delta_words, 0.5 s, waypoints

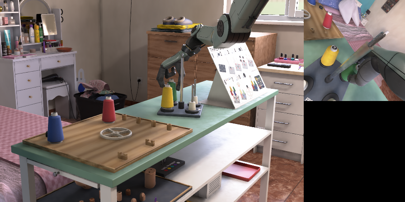R 87 367 1701, 0 100 0, -99 0 12, 36, tips 20 27 149, 31 81 150, 8 82 150, -13 52 67. Base. Camera 464, 0 25 97, 100 -1 0

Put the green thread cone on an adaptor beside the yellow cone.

R right 0 open 7t500495500i500504500m500504500r500500500 B500500500
